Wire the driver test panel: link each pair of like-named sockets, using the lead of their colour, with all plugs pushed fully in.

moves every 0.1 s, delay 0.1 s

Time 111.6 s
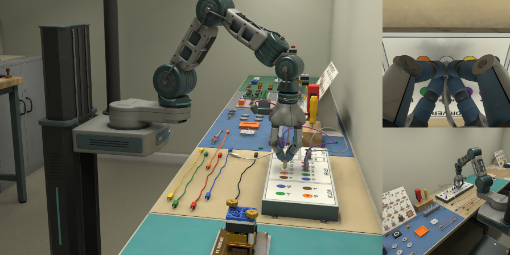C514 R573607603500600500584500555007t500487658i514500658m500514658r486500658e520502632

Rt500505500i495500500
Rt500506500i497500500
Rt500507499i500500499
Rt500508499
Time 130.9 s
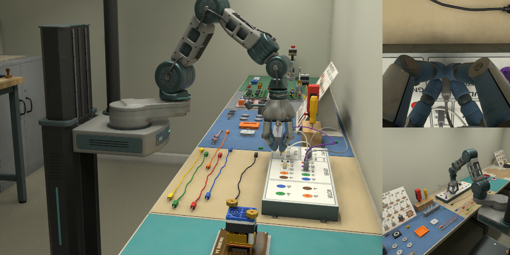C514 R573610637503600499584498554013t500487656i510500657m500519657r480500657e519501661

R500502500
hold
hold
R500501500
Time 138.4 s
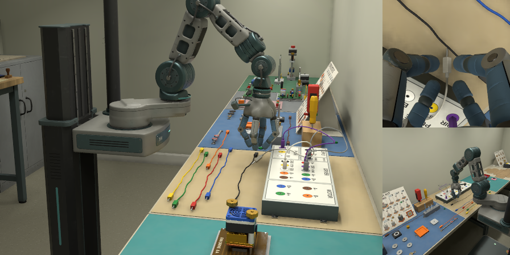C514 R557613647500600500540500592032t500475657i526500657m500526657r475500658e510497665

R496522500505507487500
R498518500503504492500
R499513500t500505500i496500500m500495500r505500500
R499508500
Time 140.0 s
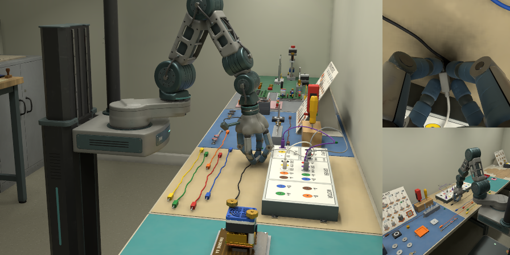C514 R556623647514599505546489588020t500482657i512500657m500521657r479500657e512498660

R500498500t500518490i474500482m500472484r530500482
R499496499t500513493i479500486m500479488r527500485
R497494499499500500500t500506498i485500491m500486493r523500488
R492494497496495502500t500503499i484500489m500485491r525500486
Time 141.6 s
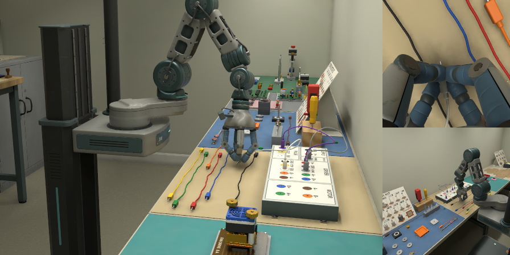C514 R539622639494596472493528596004t500491653i506500654m500513654r479500658e511498674

R497504500t500499500i501500500m500501500r499500500e503504504
Rt500496500i503500500m500503500r497500500e501503502
R500501499500500500500t500494501i505500500m500505500r496500500
Rt500489503i514500501m500509501r495500499
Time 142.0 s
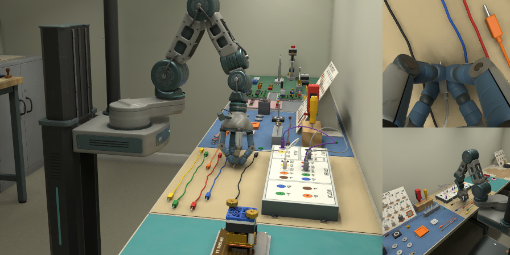C514 R538623639492595469489530595009t500488653i509500655m500516655r476500659e511499675

Rt500490504i514500502m500511502
R500499500t500492503i512500502m500507502r500500499
R500497500t500495502i507500502m500503502
R500492500t500497501
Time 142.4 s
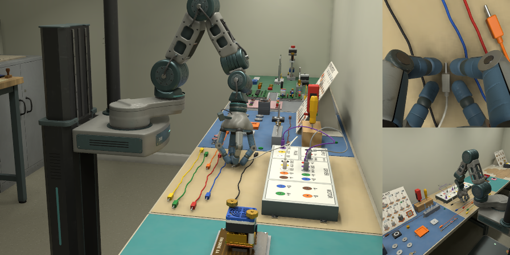C514 R538623639493595469489530595029t500478656i522500656m500525656r472500658e511499675

R500485500t500498501i502500501r502500500
R500478500
R500475500
R500483500
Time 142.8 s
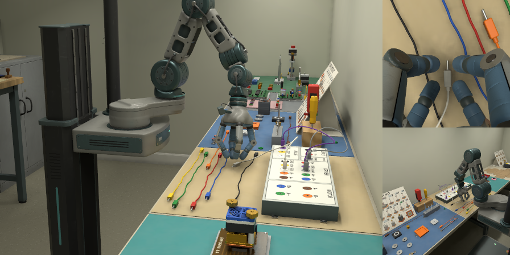C514 R538615639493595469489530595032t500475658i525500657m500526657r474500657e504496678

R500494500
hold
hold
R502501501498500505500
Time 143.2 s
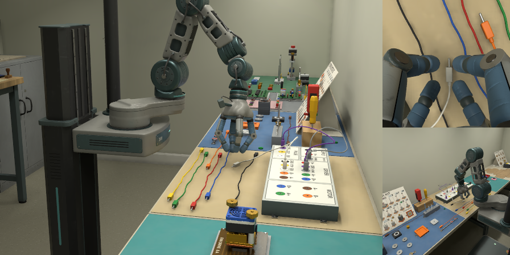C514 R538612639493595469489530595032t500475658i525500658m500526657r475500657e502495678

R504502502495500510500
R505504503494501512500
R505505503494501512500
R505505503495501512500
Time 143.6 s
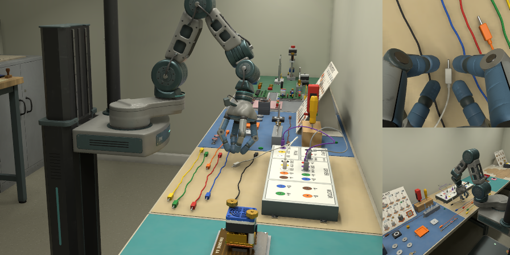C514 R539613639479591463485535593032t500475658i525500658m500525657r475500657e514500680

R504507503495500512500
R502514501497500507500
R501521500
R500519499500500500500
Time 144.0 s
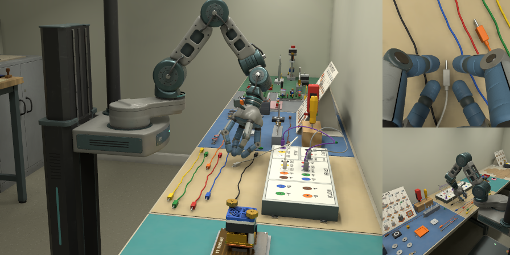C514 R540618640467585458481537591032t500475658i525500658m500525657r475500657e524506681

R500514500t500505500i495500500m500495500r505500500
R500509500
R500505500t500505500i495500500m500495500r505500500
R500503500t500505500i495500500m500496501r504500501
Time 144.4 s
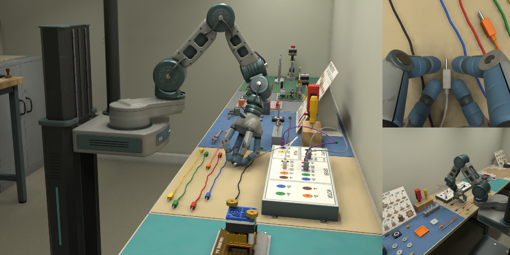C514 R540623640467585458481537591022t500479658i521500658m500520657r480500657e527509680

Rt500505500i495500500m500502501r498500501
Rt500505500i495500500
Rt500506500i495500500m500503500r497500500
Rt500506500i495500500
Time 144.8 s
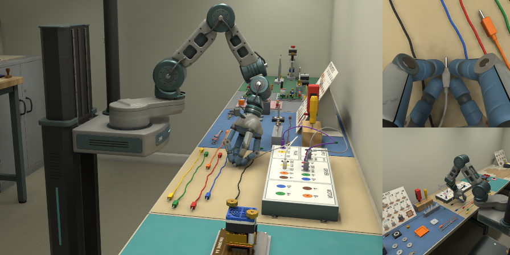C514 R540623640468585458481538591016t500485658i516500658m500519657r481500657e527509680

Rt500506500i495500500
R499501500t500506500i494500500
Rt500506499i494500499
Ri493500499
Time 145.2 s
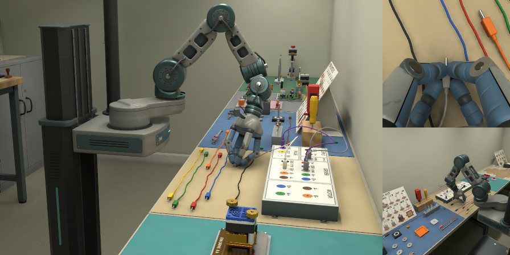C514 R540623640468585458481537591011t500490659i512500659m500520656r480500656e527509680

Rt500509495i487500493m500491497r509500497
Rt500515490i477500485m500481490r519500490
Rt500521486i469500477m500473484r527500484
hold
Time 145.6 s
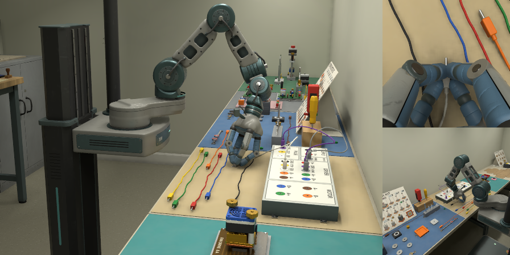C514 R540623640468585458481537591007t500492658i509500658m500518656r482500656e527509680

Rt500518488i475500482m500478487r522500487
R500500500t500519487i473500480m500476486r523500486
Rt500514491i480500486m500483491r516500491
R500497500i480500487
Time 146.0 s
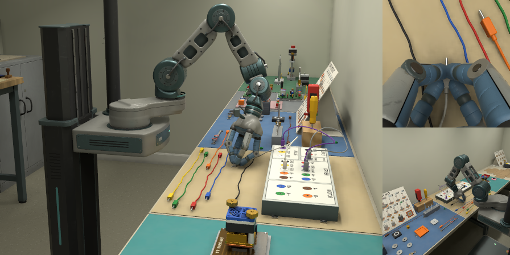C514 R540623640468585458481537591007t500492657i509500657m500518656r483500655e527509680

R500492500
R501484500
R503477499e487491504
R510474498e489493504
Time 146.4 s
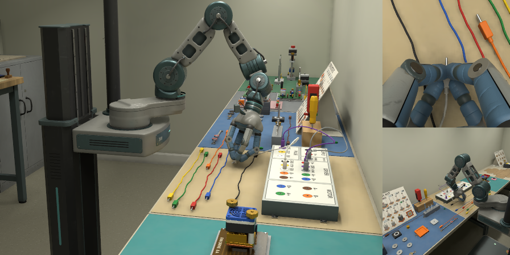C514 R541617640468585458481537591007t500492657i510500657m500518656r483500656e523506681

R516476499
R512485499t500516491i477500485m500480489r519500490
R504495499t500517489i474500482m500477487r522500487
Rt500516490i476500484m500479488r520500489
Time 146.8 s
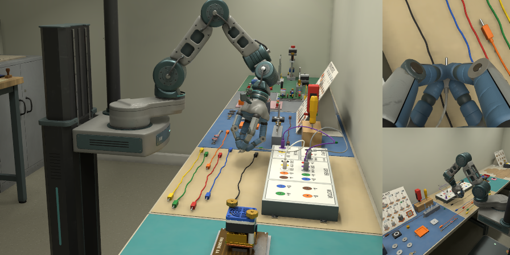C514 R545610640468585458481537591006t500492657i510500657m500518656r483500656e522504682

Rt500514492i479500487m500483491r516500491
hold
hold
R501488500500501499500
R502475499500502497500
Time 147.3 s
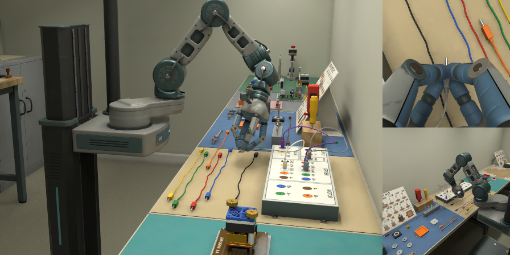C514 R545609640468585458481537591007t500492657i510500657m500518656r483500656e521504682

R503468499500505492500
R505467499500508488500
R508470498500509485500
R510476498501510485500
